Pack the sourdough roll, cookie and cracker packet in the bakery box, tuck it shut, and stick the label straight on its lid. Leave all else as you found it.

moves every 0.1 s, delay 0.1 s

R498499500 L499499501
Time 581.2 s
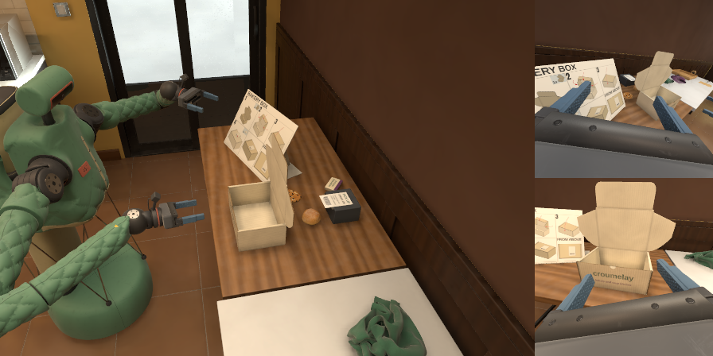C538 R444732504593507536536473411110e311735389 L440700638589507455454502411110e349757764

R498498500 L499498501
R499495500e503503501 L499495501e502499499
R499492500e503500501 L499492500e502495499
R499488500e502496501 L499489500e501492499
R498486500e502493501 L498486501e501489499
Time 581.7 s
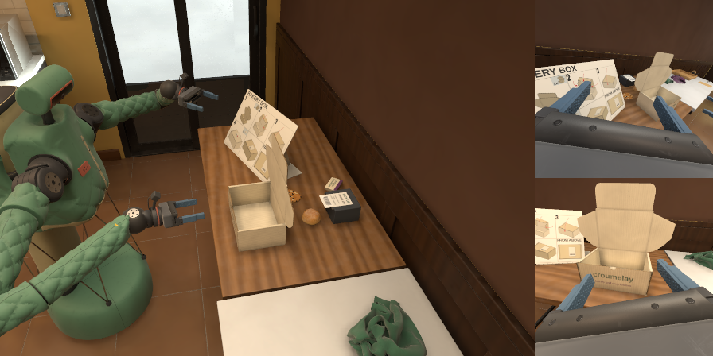C538 R444731504593507536536473411110e311733389 L441698638589507455454502411110e350756764

R498483500e502490501 L498483501e501486499
R498480500e502487501 L499479501e502482499
R499476500e503485501 L499476501e502480499
R499474500e503485501 L499474501e503479498
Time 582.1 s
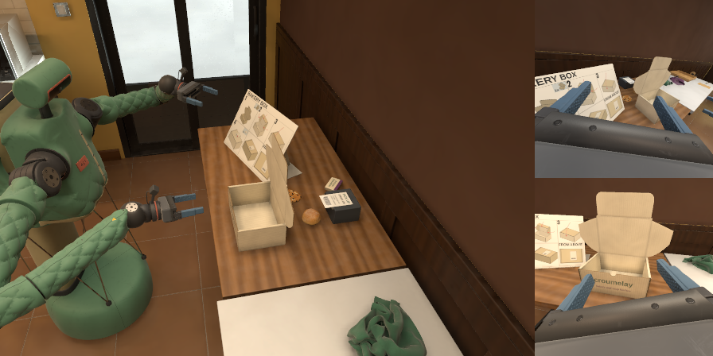C538 R444723504593507536536473411110e311724389 L440690638589507455454502411110e349746764

R498471500e503484501 L499471500e505477498
R498474500e503484501 L499474500e503478498
R498475500e503483501 L499475501e502479499
R499477500e503484501 L498477501e501480499
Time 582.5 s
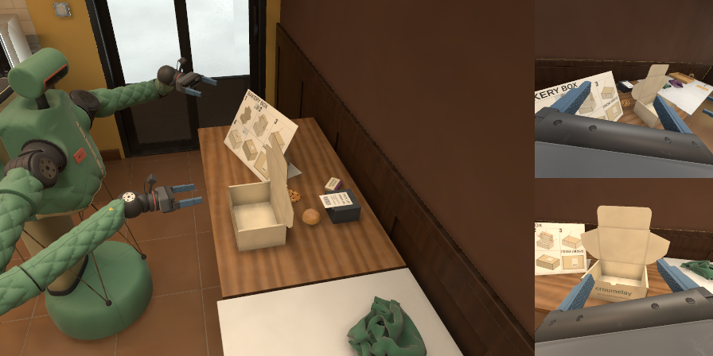C538 R444713504593507536536473411110e311717389 L441680638589507455454502411110e350738764

R498477500e503485501 L498477501e501480499
R498476500e503485501 L499476501e501479499
R498477500e503485501 L499477501e501480499
R499475500e503484501 L499475501e502479499
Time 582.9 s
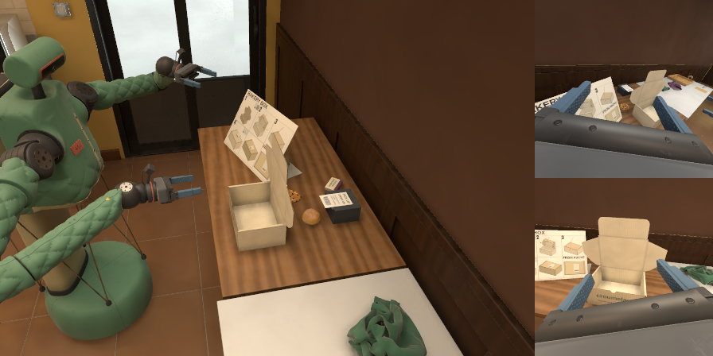C538 R444703504593507536536473411110e311707389 L440671638589507455454502411110e350728764

R499474499e503483501 L499475501e503478499
R498478500e503487501 L499478501e502482499
R498481500e503489501 L498481500e501484498
R498478500e503486501 L498478500e501481498
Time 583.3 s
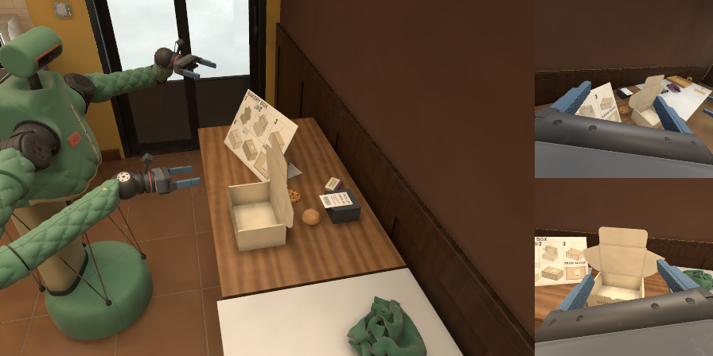C538 R444694504593507536536473411110e311697389 L441661638589507455454502411110e350719764

R498476500e503484501 L498476501e502479499
R498478500e503486501 L499478501e502481499
R498478500e503487501 L499478501e502482498
R498476500e503486501 L499476501e502480498
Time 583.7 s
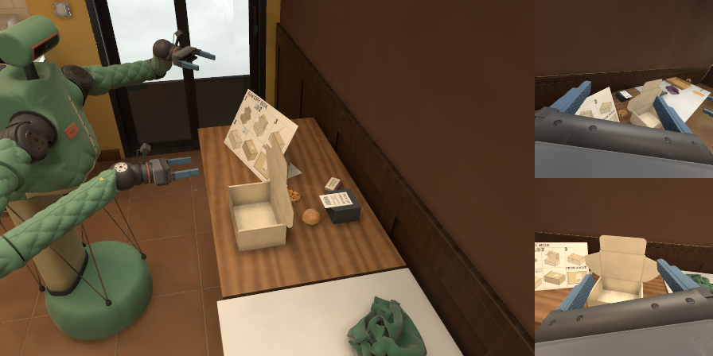C538 R444683504593507536536473411110e311686389 L441651638589507455454502411110e350708764

R498476500e503485501 L499476501e501479499
R498477500e503485501 L498477501e502479499
R498477500e504487501 L498477501e503481499
R498480500e504490501 L499481501e502485498
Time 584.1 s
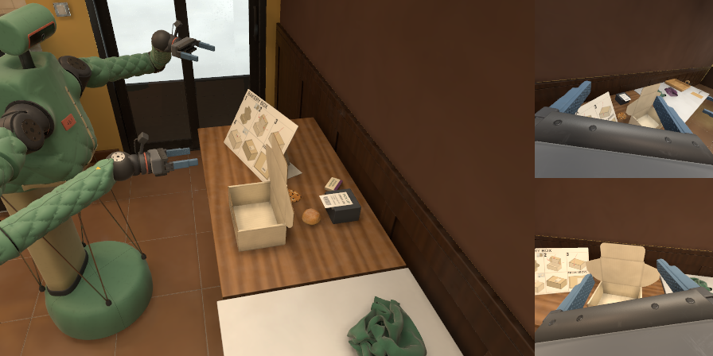C538 R444675504593507536536473411110e311678389 L441642638589507455454502411110e350700764

R498479500e503488501 L499479501e502483498
R498477500e503486501 L498477500e502480498
R498476500e503485501 L498476501e502479499
R498479500e504487501 L498478501e502481499
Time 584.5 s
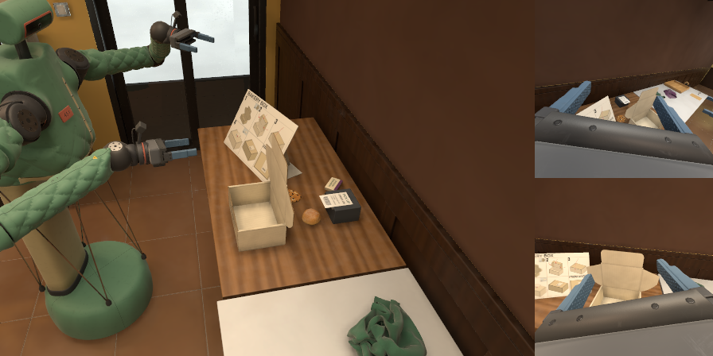C538 R444666504593507536536473411110e311669389 L441634638589507455454502411110e350692764

R498479500e504489501 L499479501e503483498
R498479500e503489501 L499479501e502483498
R498478499e503487501 L499478501e502481498
R498478499e503487501 L498478501e502481499
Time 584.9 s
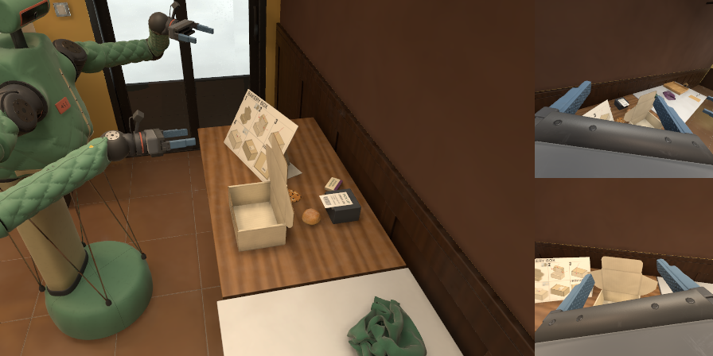C538 R444657504593507536536473411110e311661389 L441625638589507455454502411110e350683764

R498479500e504489501 L498480501e503483498
R498480500e504490501 L498480501e503484498
R498481500e504491501 L499481501e502484498
R498480500e504490501 L499480501e502483498
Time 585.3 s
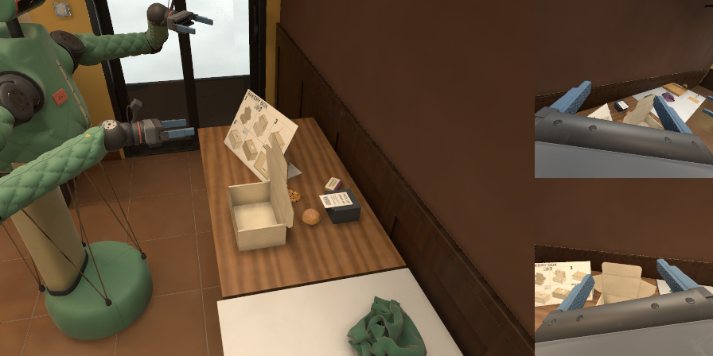C538 R444648504593507536536473411110e310650389 L440615638589507455454502411110e350672764

R498479500e504489501 L499479501e502482498
R498479500e504488501 L498478501e502482498
R498479500e504487501 L498478501e502481498
R498481500e503488501 L498481501e501483499
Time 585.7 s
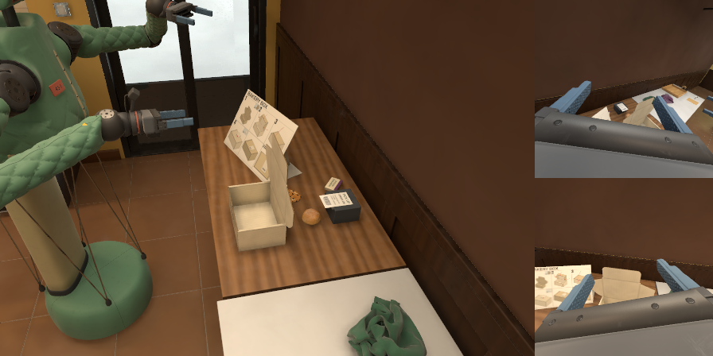C538 R444640504593507536536473411110e311643389 L441608638589507455454502411110e350666764

R497484500e503490501 L498485501e500485499
R498487500e503495501 L499488501e501489498
R498491500e504500501 L499491501e502494498
R498494500 L499494501e503498498
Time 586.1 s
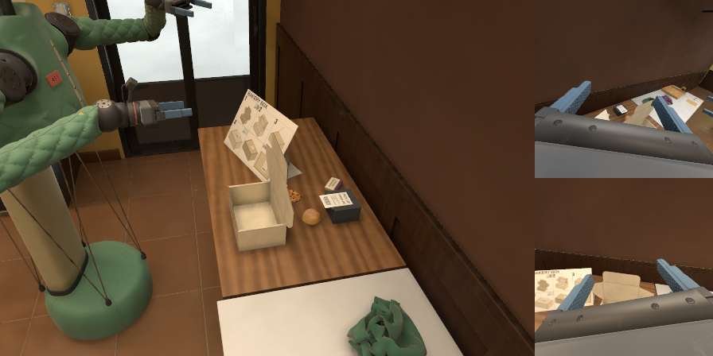C538 R444634504593507536537473411110e310635389 L441601638589507455454502411110e349658764

hold
L498497501
hold
hold
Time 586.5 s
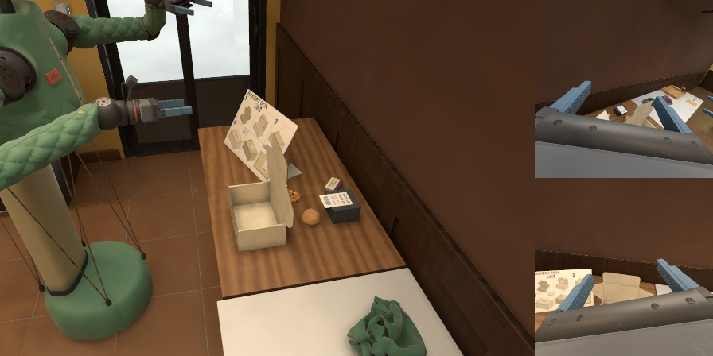C538 R444633504593507536537473411110e311635389 L441600638589507455454502411110e349657764

hold
B501499501
B503495503
B506488506
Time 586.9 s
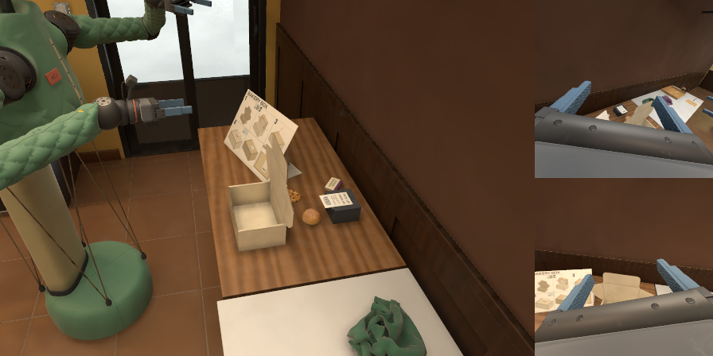C538 R444632505593507536537473411110e311634389 L440600638589507455455502411110e349657764

L500499498 B510481510
B514474514
B518467518
B522461521
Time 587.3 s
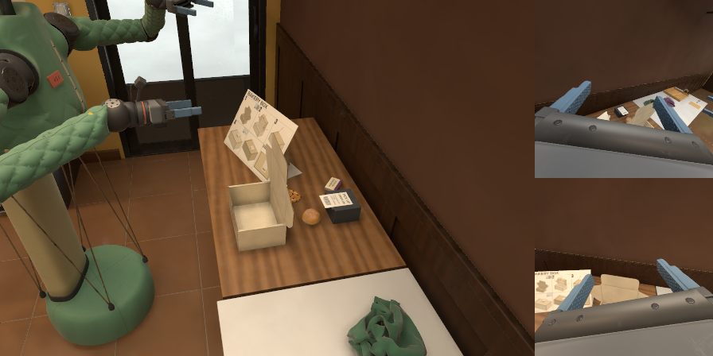C538 R452632502592507539540473412110e321635382 L444600635590507458458502409110e349657758

B525457523
B528452526
B530448529
B530446529
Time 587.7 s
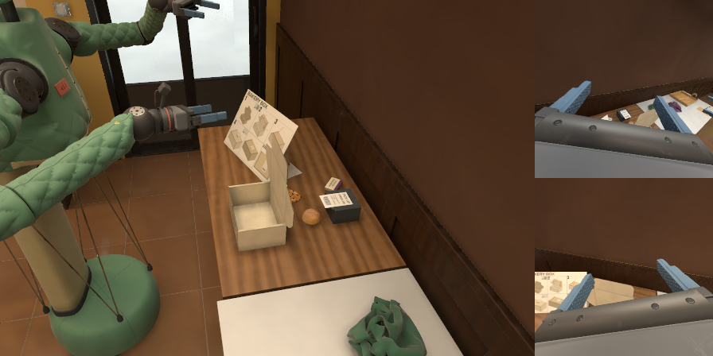C538 R469632496589507546546473415110e346635368 L451600628593507465464502407110e347657745

B532444530
B533443531
B533443531
B532445530
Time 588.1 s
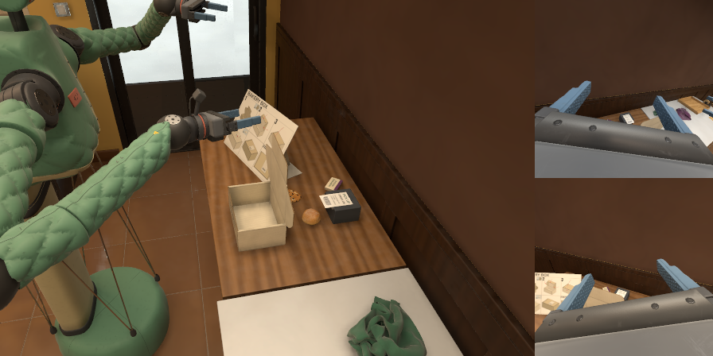C538 R491633489584507554553473420110e380635352 L461600620596507473473502404110e346657727

B531445530
B529448528
B527453526
R497498500 B524458523
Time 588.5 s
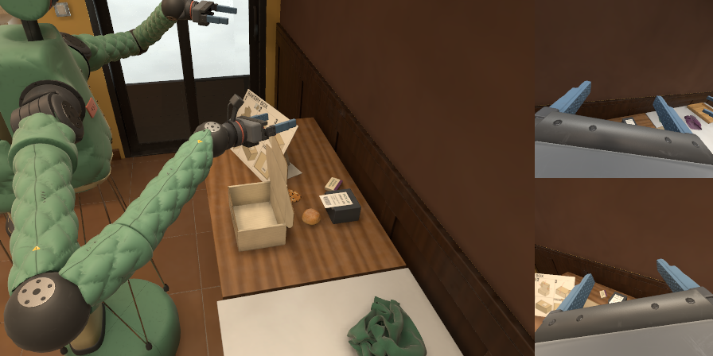C538 R513633486579507561560473425110e414635339 L472600613598507482482502402110e347657710

B521462521
B517470517
B514475513
B510482509
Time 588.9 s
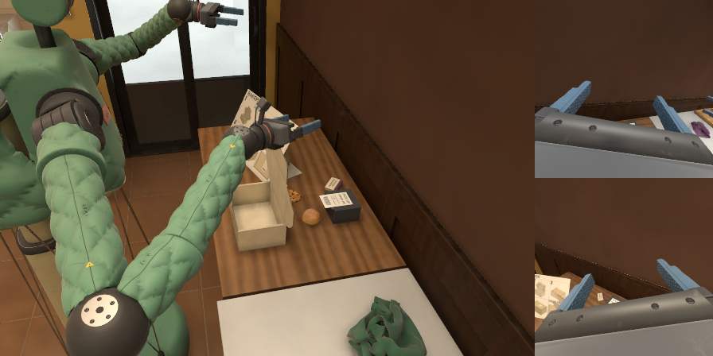C538 R527633485575507565565473429110e438635332 L478600609599507487487502401110e348657698

B506489506
hold
hold
R498505504506500501486 L506506498497497499467
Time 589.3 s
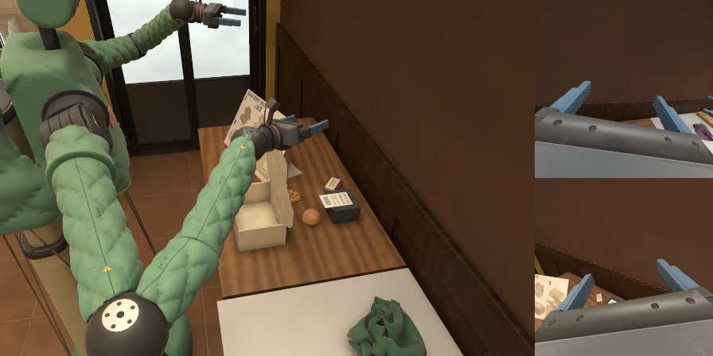C538 R530632485574507566566473430110e446635330 L480600608599507489489502401110e349657695

R501514508513501502500 L519514494494493497500
R506527512521501504500e510571518 L533523489491489495500e555546480
R509532517527499506500e509584526 L540529487488488493500
R508535525529496509500e508589533 L542533485485490489500
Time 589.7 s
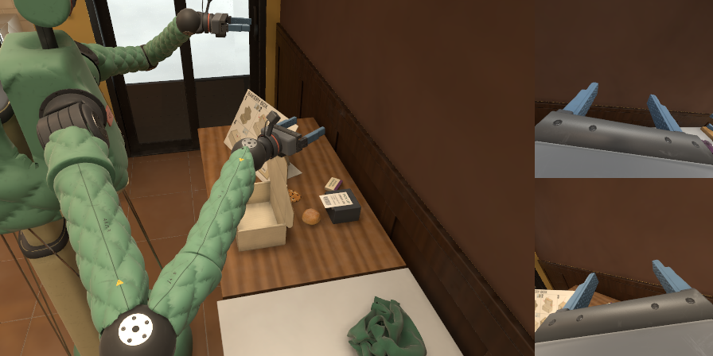C538 R531640489575495566566492425096e448650333 L489607606600501500500492400078e362668690

R506533531527493511500e508581538 L538532486483493486500
R506530540517490512500e517555538 L533532487483500483500
R509527546506488513500 L529532489485506482500
R514527547497489513500e537506530 L528535491489512485500
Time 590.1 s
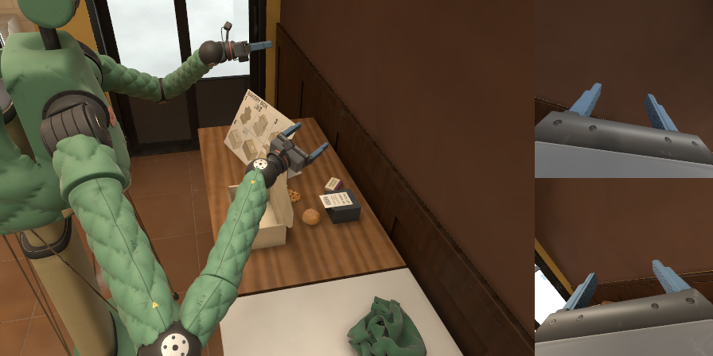C538 R536655504569485571572527436096e452682347 L507622599598482506500468405077e378699670

R518531543491490513500e539497529 L528538491494517490500
R520536541487490513500e540490529 L531542491499519497500
R520540537485491513500e539485528 L532545492503518506500
R519545534483491514500e538485530 L533549493504517514500e505452537
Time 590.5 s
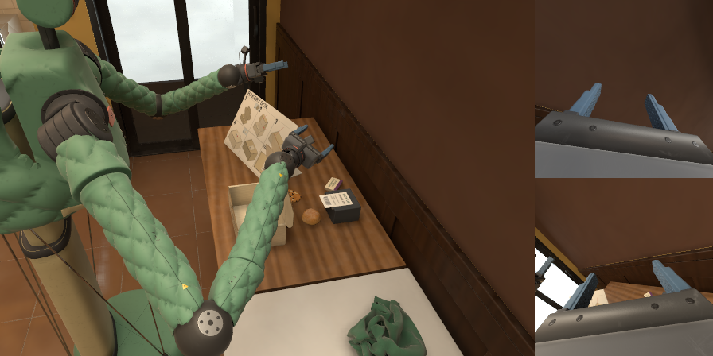C538 R545670523559507581575534443096e467683359 L520639594595473485475462411077e374714660

R517546528483491515500e534487529 L532549495504515520500e514446536
R513546523483492515500e532485529 L530548497504512524500e522445530
R510547519483493515500e532481528 L529546498504510526500e529447523
R508549515482493516500e531482531 L527544499504508527500e534449517
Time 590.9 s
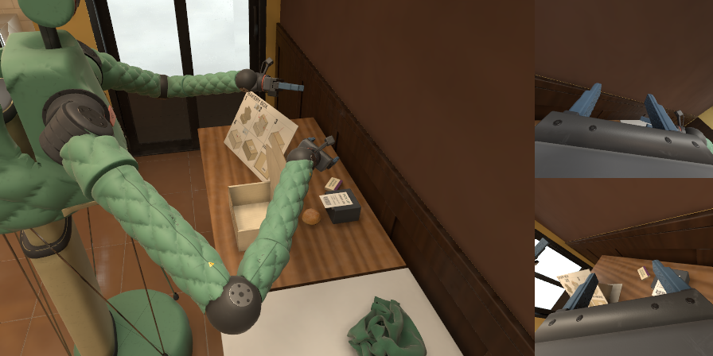C538 R553691535544538582574537443096e481678371 L535661592594503465470459414077e378696673

R507554512480494517500 L526542499503506527500e537450512
R503557509478495517500 L523538500501505525500e538455506
R498560504476497517500 L521535500500504523500e537466499
R493561500474501516500 L519533499500503522500
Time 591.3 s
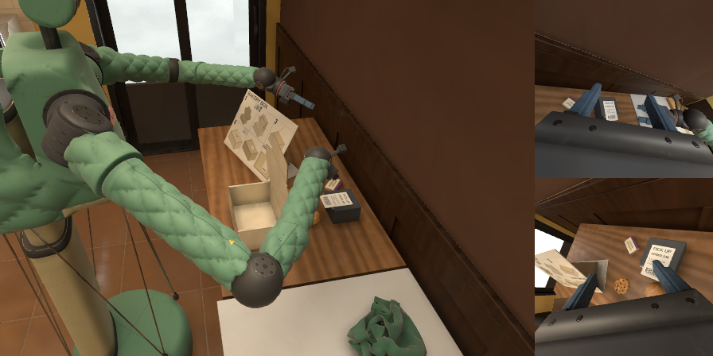C538 R556715540524568569569538438096e492672383 L547679591583537458479451415077e391677677

R489560497472504514500 L518531499500502521500
R487553494473506511500 L518532500500501521500
R486545493475507508500 L518534499499500522500
R485539492478508505500 L520538499499498523500
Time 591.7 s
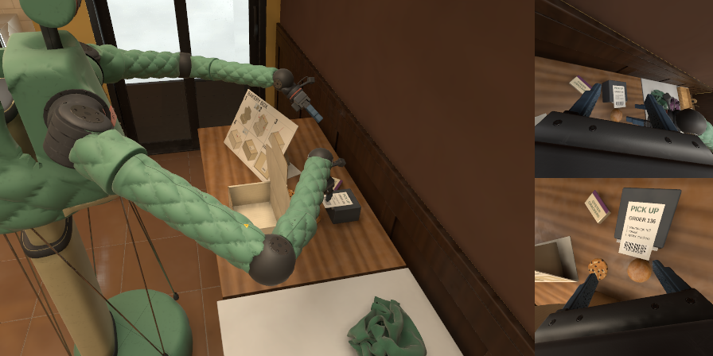C538 R551741538510593536558524422096e500674398 L556694590566560456493446416077e405669674

R485535492480509504500 L523545499500497525500
R488528493483508503500e508506533 L523547499501495525500
R490521495487506502500e507504529 L522550500502492525500
R493512497491504501500 L521551501504489523500
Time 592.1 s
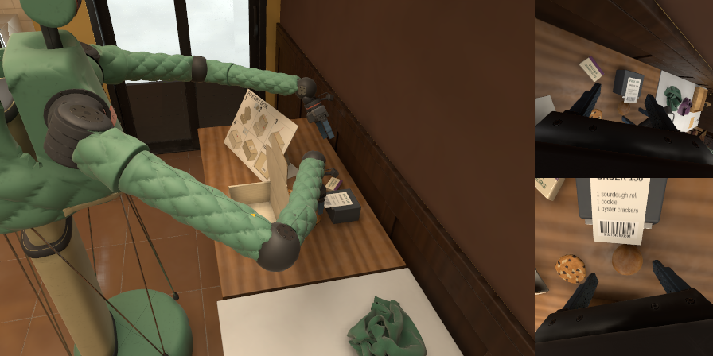C538 R546755535507599509547505412096e503677410 L567715590542581459518448416077e422668662

R495505498 L518553501507486520500
L515552502510482517500e542503452
L512551503513480514500e539502451
L509545504514479511500e535503452
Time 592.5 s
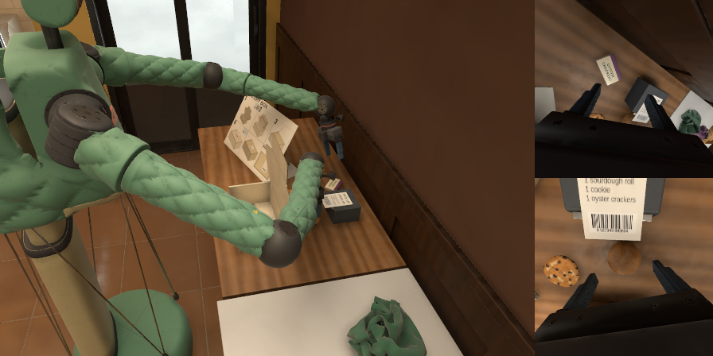C538 R545758534506600503545500411096e504677414 L575738591524594475549467420077e439669645

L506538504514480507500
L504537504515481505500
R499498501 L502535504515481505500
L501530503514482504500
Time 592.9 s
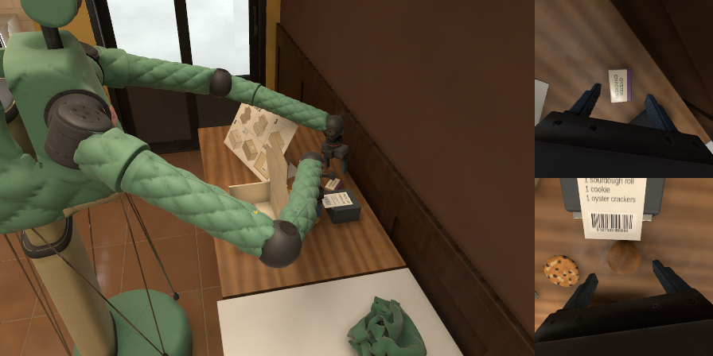C538 R545758534506600503545500411096e504677414 L578756592516599501574489433077e449670630

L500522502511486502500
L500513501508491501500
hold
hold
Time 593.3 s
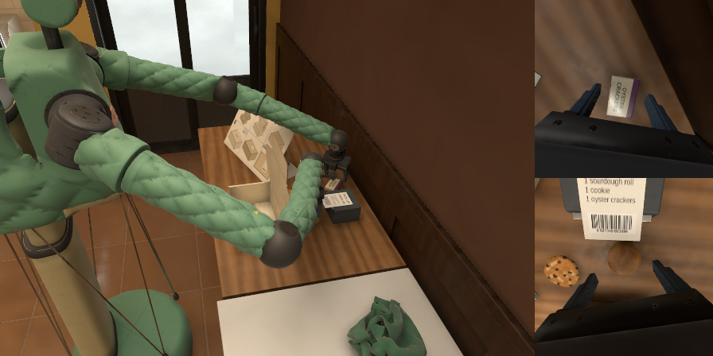C538 R545758534506600503545500411096e504677414 L579765592510598518585501447077e455672617

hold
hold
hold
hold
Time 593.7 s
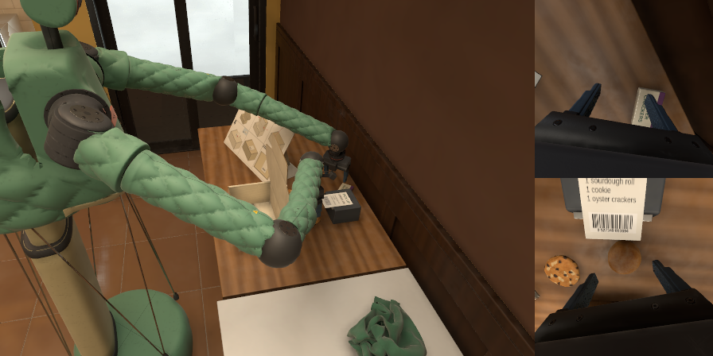C538 R545758535506600503545500411096e504677414 L579765592511598518585500447077e455672617

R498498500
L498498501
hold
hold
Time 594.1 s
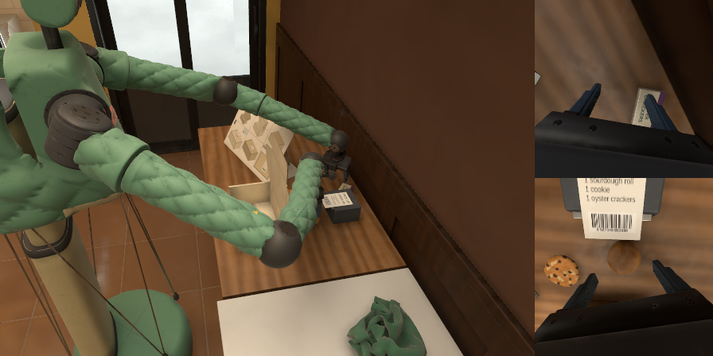C538 R545758534506600503545500411096e504677414 L579765592511598518585500447077e455672617

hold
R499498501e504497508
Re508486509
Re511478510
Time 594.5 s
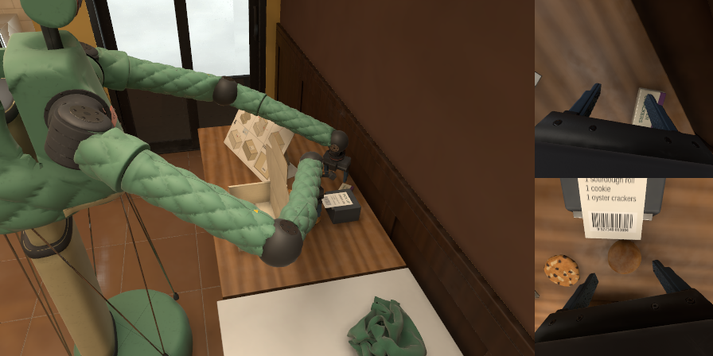C538 R545758535506600503545500411096e505676414 L579765593511598518585500447077e455672617

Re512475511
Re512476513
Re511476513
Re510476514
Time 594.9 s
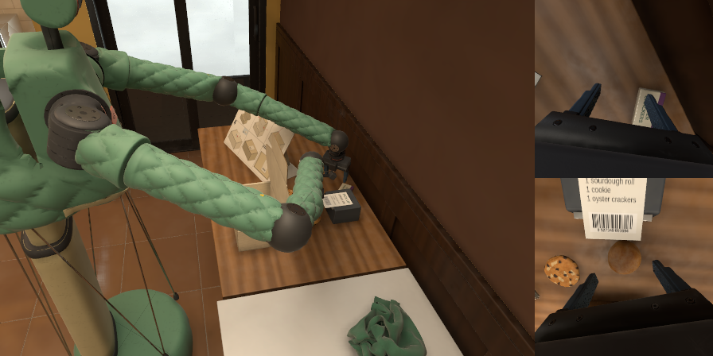C538 R545758535506600503545500411096e510665416 L579765593511598518585500447077e455673617

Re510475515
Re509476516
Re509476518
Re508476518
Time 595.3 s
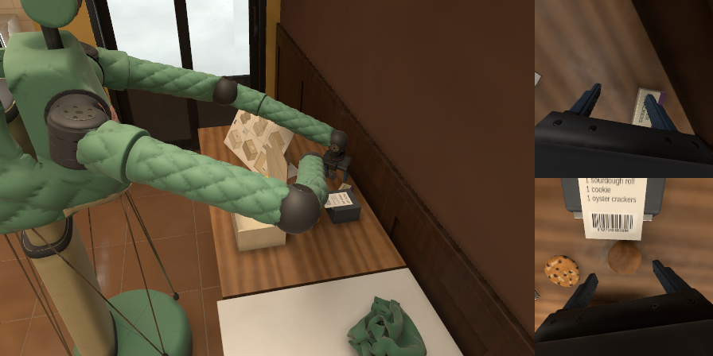C538 R545758535506600503545500411096e514653419 L579765593511598518585500447077e455672617

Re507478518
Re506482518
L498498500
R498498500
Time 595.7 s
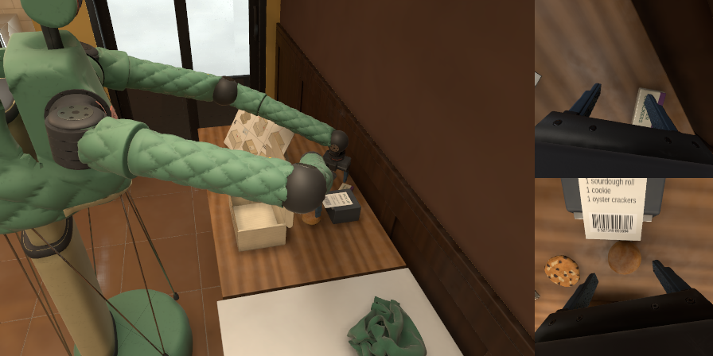C538 R545758535506600503545500411096e517641424 L579765593511598518585500447077e455672617

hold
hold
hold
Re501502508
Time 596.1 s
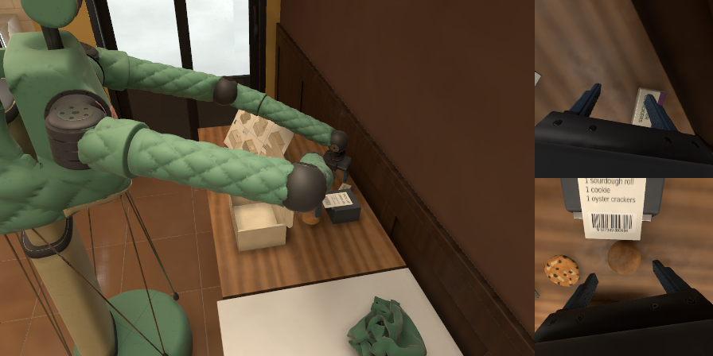C538 R545758534506600503545500411096e517641424 L579765592511598518585500447077e455672617

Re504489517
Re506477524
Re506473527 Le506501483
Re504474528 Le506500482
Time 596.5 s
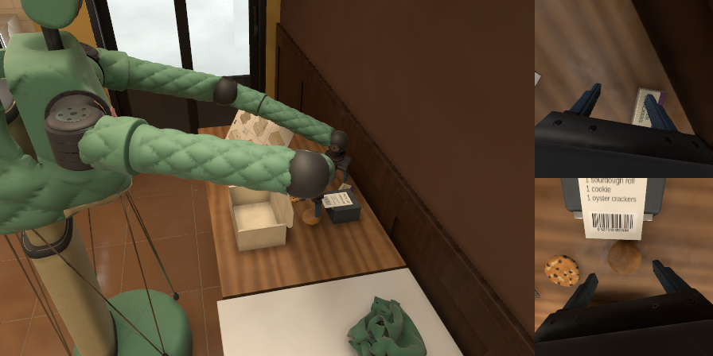C538 R545758535506600503545500411096e518634428 L579765593511598518585500447077e455673617

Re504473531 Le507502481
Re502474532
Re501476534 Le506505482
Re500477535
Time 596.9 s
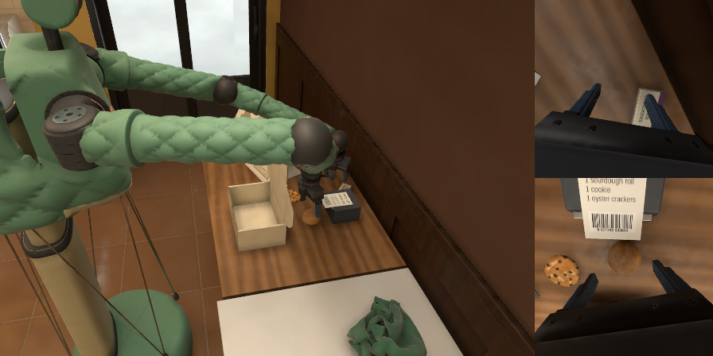C538 R545758534506600504545500411096e519619438 L579765592511598518585500447077e455672617

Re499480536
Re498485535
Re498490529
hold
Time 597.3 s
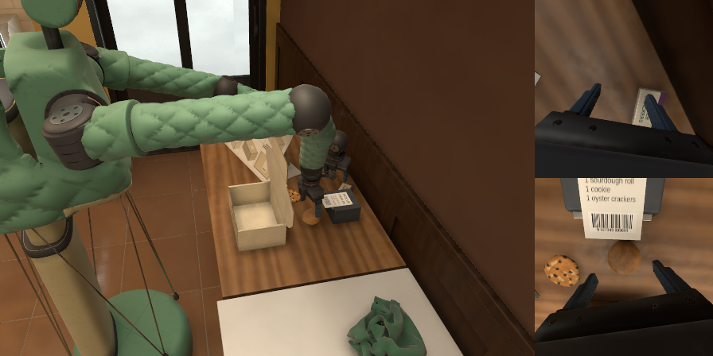C538 R545758534506600503545500411096e519606452 L579765592511598518585500447077e455672617

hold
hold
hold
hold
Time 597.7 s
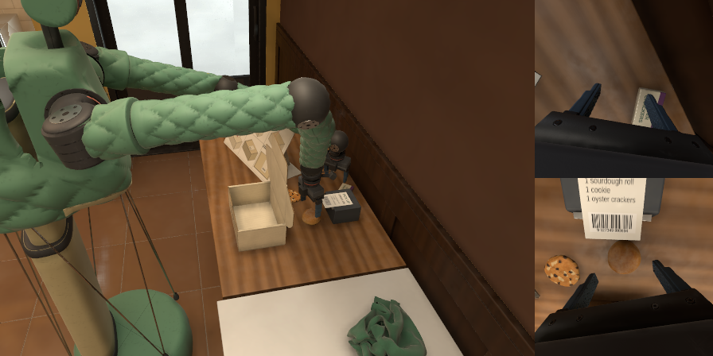C538 R545758534506600503545500411096e518604455 L579765592511598518585500447077e455672617

R498499500502495498500e503517492 L505498493501499499500
R499499499504490496500e504524479 L512497486501498499500
R500501495507484494500e504530465 L514496481502498499500
R499502494509479492500e503536457 L514496482502498498500
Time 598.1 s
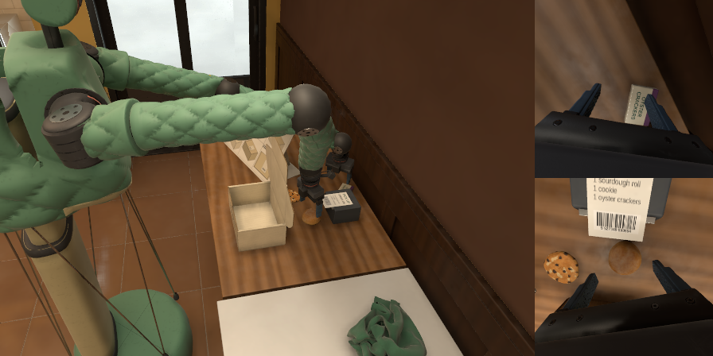C538 R545758534509599508554502416096e519606450 L583765589511598519586500448077e458671611

R499501495510476491500e501540452 L514496481502498498500
R498501496510477491500e498542452 L512497484502498499500e517503442
R499501497509478492500e495542456 L506497491e512505454
R498503497509478492500e493542460
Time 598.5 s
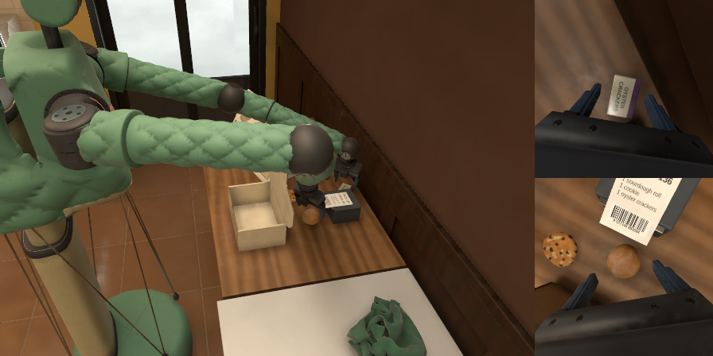C538 R545759532516595526580503439096e518618429 L589765581512597522587500451077e463671598

R499503500508481493500e494533473
R498508501507484494500
R499514506505490496500 L497498500
R501518508
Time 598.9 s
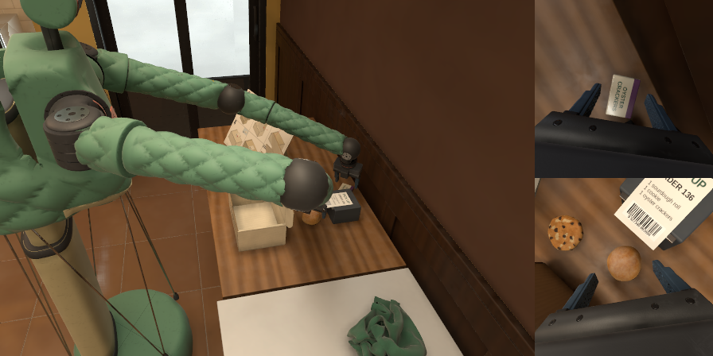C538 R546762532516590540593500463096e515631414 L589765581512597522587500451077e463671597

R501518509
R501516508500500500500
R500511506
R499506504
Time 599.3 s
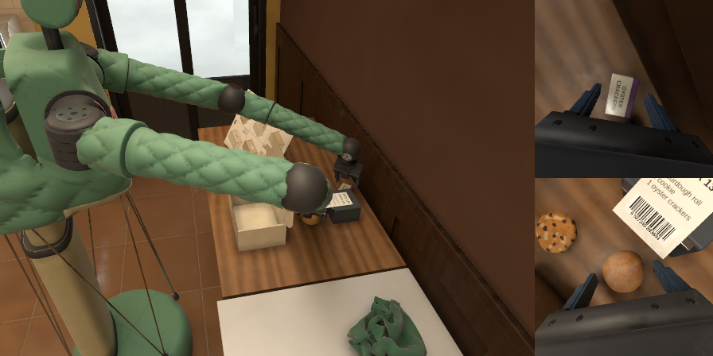C538 R547770535516590541593500464096e516636418 L589765581512597522587500451077e463671596

hold
hold
hold
hold
R497499500500500500466
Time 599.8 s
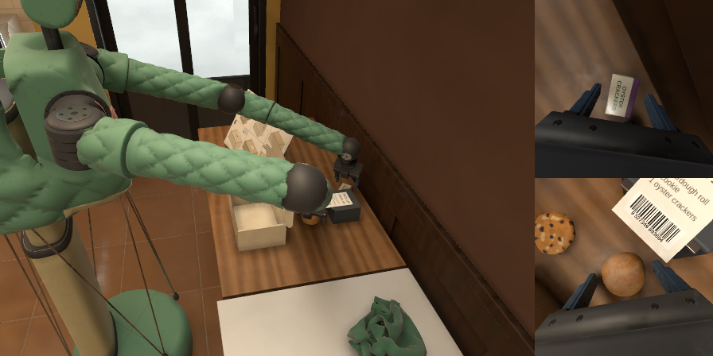C538 R547771536516590541593500464096e516638420 L589765581512597522587500451077e463671597

hold
hold
R498499501
hold
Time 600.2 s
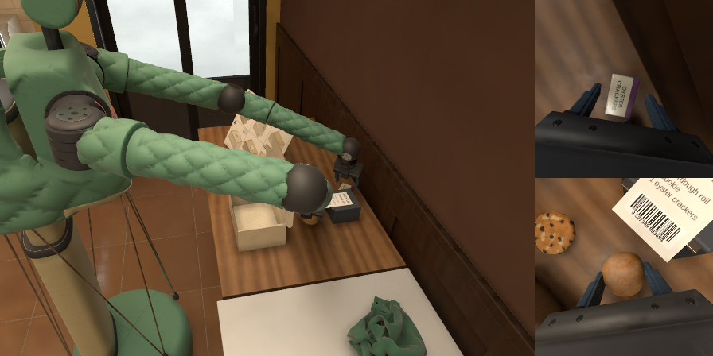C538 R547771536516590541593500464062e516638420 L589765581512597522587500451077e463671597

hold
R496494499
R494487498
R492476497
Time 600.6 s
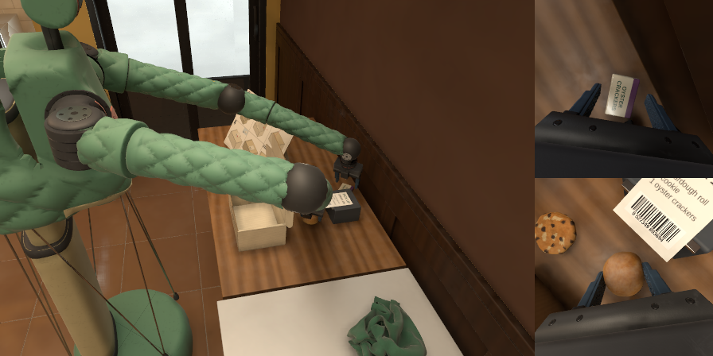C538 R547770536516590541593500464062e516638419 L589765581512597522587500451077e463671597

R491465497
R492455498499502501500
R496449501499503502500
R500445503498504502500
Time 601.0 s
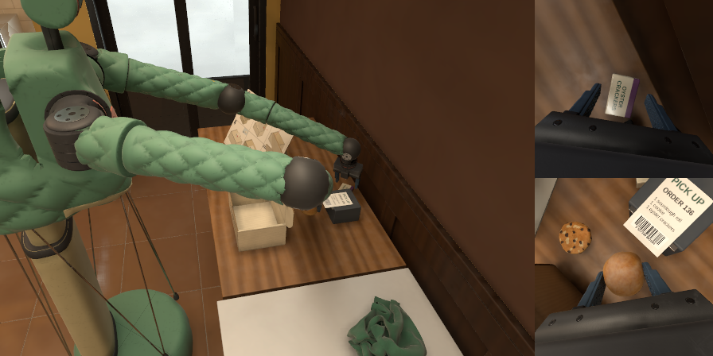C538 R545752535516590541592501462062e515626413 L589764581512597522587500451077e463671597

R502443503498505502500
R502441504499506502500
R501441504499506502500e497472497
R499441504499506501500e497472500
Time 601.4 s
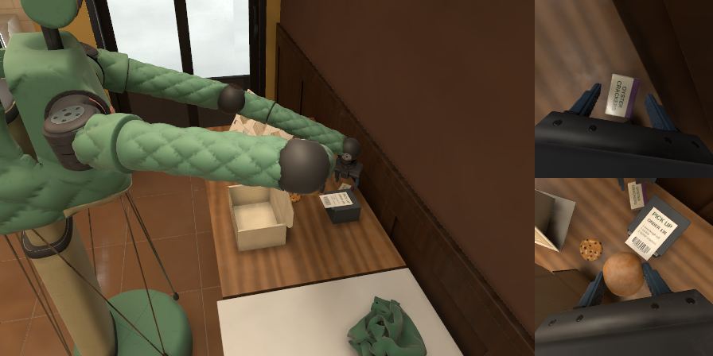C538 R546731536517591538589502455062e513615410 L589765581512597522587500451077e463671597

R496440504499507501500e496472500
R492443504499508500500e496476501
R489442505499509499500e495475500
R484444504499510499500e495475501
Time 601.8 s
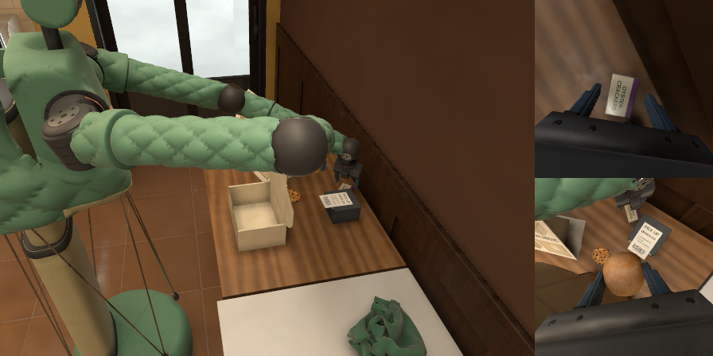C538 R544705537520591535584502445062e510601406 L589765581512597522587500451077e463671596

R479446504499511499500e495476502
R474447504499513498500e494472504
R468453504499513498500e495475508
R460457505498514498500e496474513
